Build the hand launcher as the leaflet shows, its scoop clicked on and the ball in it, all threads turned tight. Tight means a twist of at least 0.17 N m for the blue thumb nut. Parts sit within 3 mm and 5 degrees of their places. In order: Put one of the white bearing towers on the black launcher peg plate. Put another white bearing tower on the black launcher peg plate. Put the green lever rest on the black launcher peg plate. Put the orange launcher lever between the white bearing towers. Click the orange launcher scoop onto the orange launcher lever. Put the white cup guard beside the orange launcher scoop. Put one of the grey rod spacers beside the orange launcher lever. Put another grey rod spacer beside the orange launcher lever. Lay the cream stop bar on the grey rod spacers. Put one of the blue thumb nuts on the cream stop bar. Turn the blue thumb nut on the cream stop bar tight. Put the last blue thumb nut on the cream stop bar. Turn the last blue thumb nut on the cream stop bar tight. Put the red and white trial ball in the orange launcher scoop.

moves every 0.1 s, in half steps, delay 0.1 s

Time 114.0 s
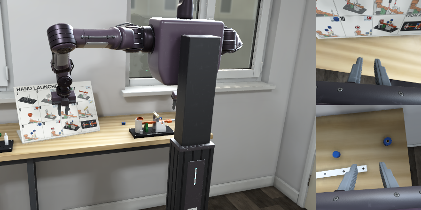C518 R537657739486591540594500534043e603544695 L384635627484593534591500541023e412532541

R538526560
R528516540
R515506522
R506502506
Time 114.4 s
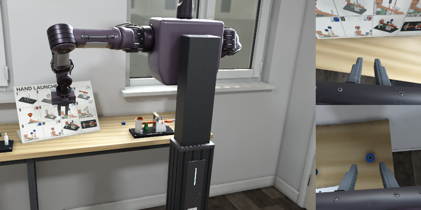C518 R544662752486591539594500535043e601547695 L384635627484593534591500541023e412532541

hold
hold
R501500498
R499514502
R497528508
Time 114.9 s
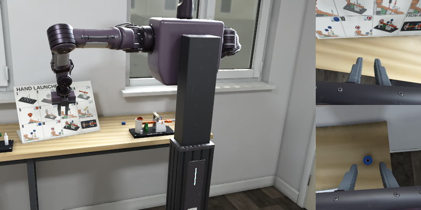C518 R545663754486591540594500535043e601548695 L384635627484593534591500541023e412532541

R496534511
R493536513
R496530511
R499520508
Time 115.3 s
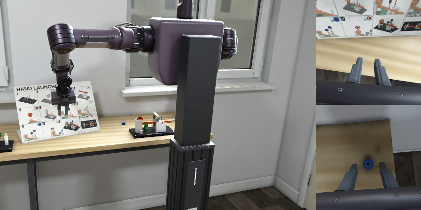C518 R544671756486591539594500535043e595553695 L384635627484593534591500541023e412532541

R501510503
hold
hold
R501498498500500500460
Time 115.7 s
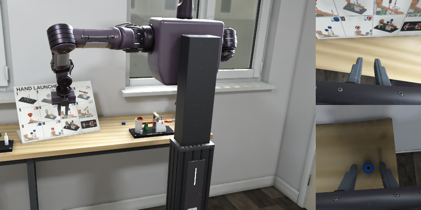C518 R544674758486591540594500534043e593556695 L384635627484593534591500541023e412531541

R503498499500500500460
R503498499500500500460
hold
R501498498500500500466
hold
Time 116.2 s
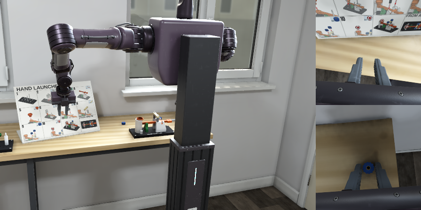C518 R544674758486591540594500534023e593556695 L384635627484593534591500541023e412532541

hold
R503500499
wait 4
R505480491
R506458483
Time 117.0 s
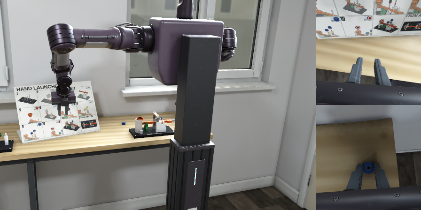C518 R543674758486591540594500534023e593556695 L384635627484593534591500541023e412532541

R502438471
R493428453500498500500
R475438438500494500500
R458454426500492500500
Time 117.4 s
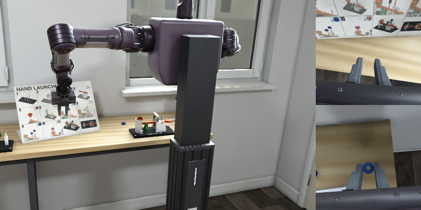C518 R543663753486591540594500535023e602547695 L384635627484593534591500541023e412531541

R449462422498492499500
R449464422498492499500
R449464422498492499500
R450466419498492499500
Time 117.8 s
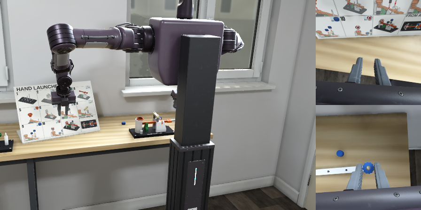C518 R533652734483591538591499541023e604543695 L384635627484593534591500541023e412532541

R450466421500490500500
R450466421500488500500e466490511
R450470421498488499500
R446476419498484499500
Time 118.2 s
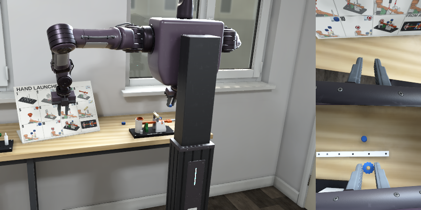C518 R523645718481591537588499547023e600541696 L384635627484593534591500541023e412532541

R444480419500478500500
R444486419500474500500
R445494423499470502500
R448500431499468502500e451502506
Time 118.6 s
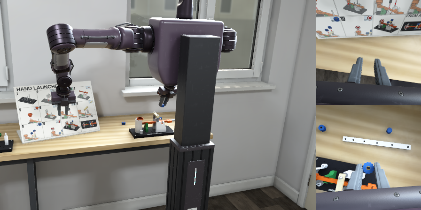C518 R508640698476591533579499561023e589542699 L384635627484593534591500541023e412532541

R461502448501472503500e464500504
R476502466501480503500
R492504482
R499500496500498500500
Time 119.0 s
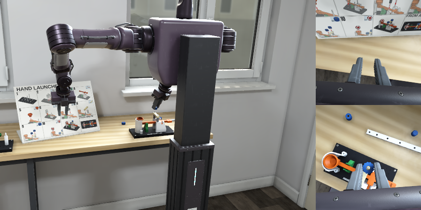C518 R500640687469591528566500575023e582542699 L384635627484593534591500541023e412532541

hold
hold
R504508499
R506516500
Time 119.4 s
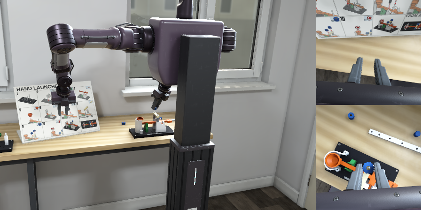C518 R499641686468591527564500577023e581543699 L384635627484593534591500541023e412532541

R506516500
R502510501499500502500
R503508499
R503508497
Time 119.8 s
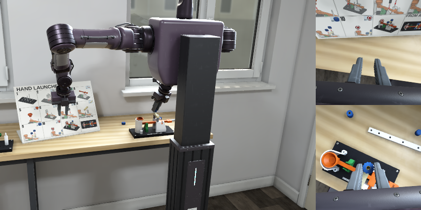C518 R499644686468591527564500577023e581544699 L384635627484593534591500541023e412532541

R503504499
hold
hold
R503500499
hold
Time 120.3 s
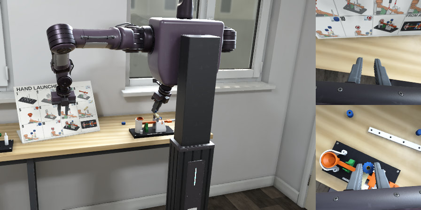C518 R499644686468591527564500577023e582545699 L384636627484593534591500541023e412532541

hold
hold
R503498499
hold
hold
hold
R503498499500500500510
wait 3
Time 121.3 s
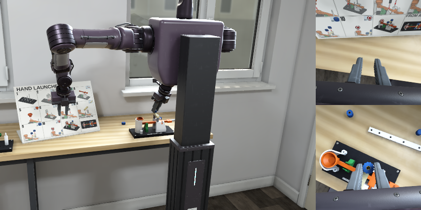C518 R499644686468591527564500577023e582545699 L384635627484593534591500541023e412532541

R503500499501496498500
R503502499503480491500
R503504499508462484500
R501502498511440476500
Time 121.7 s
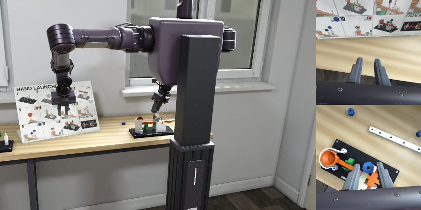C518 R499645686469591526559497581033e580544699 L384635627484593534591500541023e412532541

R501500498513422471500
R503500499513414469500
R504500499511412470500
R504500499508412471500e448460496
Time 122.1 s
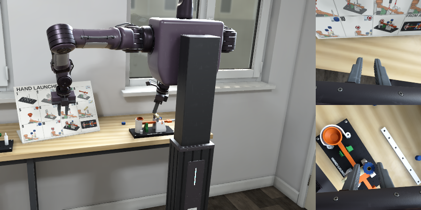C518 R499645686475595520514483598033e572537700 L384635627484593534591500541023e412532541

R503500499507412473500
R503500499504410476500e462478493
R503500499502410477500e486502497
R503500499499410478500e484504497
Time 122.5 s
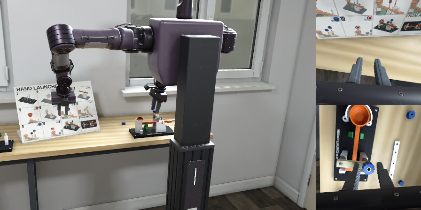C518 R499646686485598513445481581033e563529698 L384635627484593534591500541023e412532541

R505500498497410480500 Le497500503
R503498499495414483500
R500498500496424488500
R503500499494444492500
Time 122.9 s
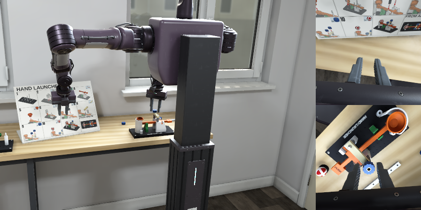C518 R499646686496600503402495519033e556526697 L384635627484593534591500541023e412532541

R503498499496464494500
R504500499499482497500
hold
hold
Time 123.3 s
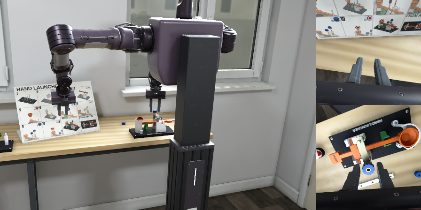C518 R499646686500600500401500488033e552524695 L384635627484593534591500541023e412532541

R503498499500500500467
hold
R501498498500508500500
R501498498500548500500
R503500499500590500500
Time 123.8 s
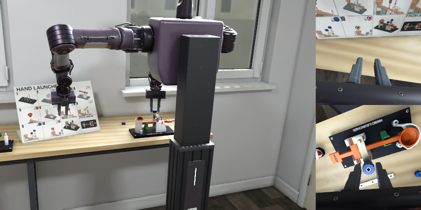C518 R499646686501600500401501490023e552524695 L384635627484593534591500541023e412532541

R503500499502608501500
R503500499502612501500
R503500499500612500500
R503500499500610500500
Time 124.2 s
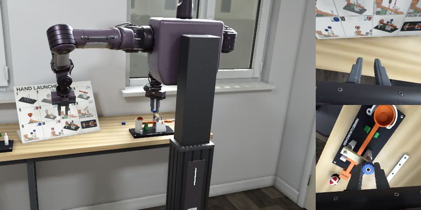C518 R499646686501600500415500553022e557531697 L384635627484593534591500541023e412532541

R503500499502610501500
R503500499502612501500
R503500499500612500500
R503500499500610500500
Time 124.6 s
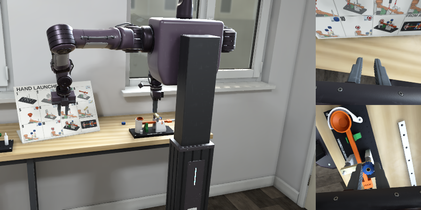C518 R499646686501600500496500600022e562540698 L384635627484593534591500541023e412532541

R503500499502610501500
R503500499502610501500
R502500501500610500500
R502500501500612500500e501518496
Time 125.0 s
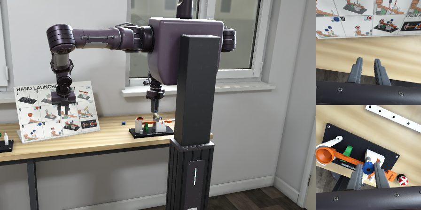C518 R499646686500600500573500569022e566547698 L384635627484593534591500541023e412532541

R502500501502612501500e496504499
R502500501503610499500e494496500
R502500501501610498500e494498500
R502500501500612500500e494498500
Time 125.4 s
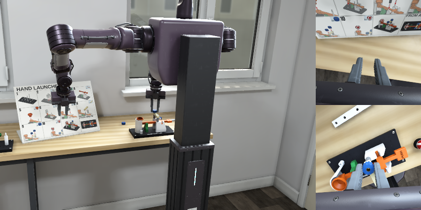C518 R499646686500600500599500490022e567549698 L384635627484593534591500541023e412532541

R503500499500612500500e496504499
R503500499501610498500e494504498
R504500499500610500500e496502499
R504500499500612500500e494496500
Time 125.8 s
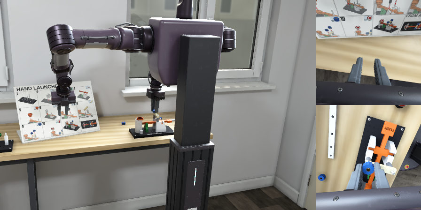C518 R499646686500600500557500418022e567550697 L384635627484593534591500541023e412532541

R504500499501610498500e496504499
R503500499500610500500e494500500
R503500499500612500500e496504499
R503500499500604500500e494496500
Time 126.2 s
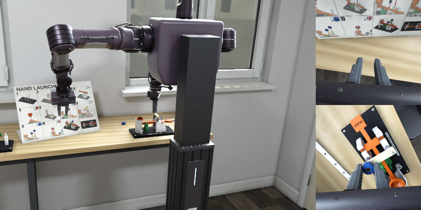C518 R499646686500600500486500401022e567550698 L384636627484593534591500541023e412532541

R503500499500562500500
R503500499500520500500
hold
hold
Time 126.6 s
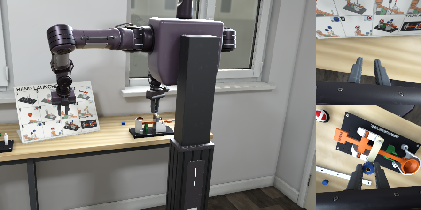C518 R499646686500600500432500427022e567549698 L384635627484593534591500541023e412532541

R503500499500500500510
R503500499500500500508
hold
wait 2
R503498499
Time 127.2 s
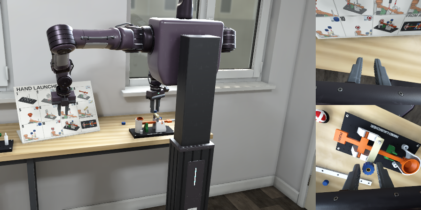C518 R499646686500600500432500427031e567549698 L384635627484593534591500541023e412532541

hold
hold
R503498499500492500500
R503498499500452500500e489480502
R503498499500410500500
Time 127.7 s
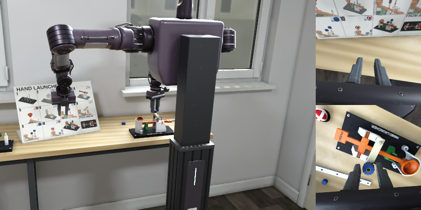C518 R499646686500600500438500422030e566549698 L384635627484593534591500541023e412532541

R503498499500392500500
R503498499500390500500
R503498499500390500500e483468500
R503498499500388500500
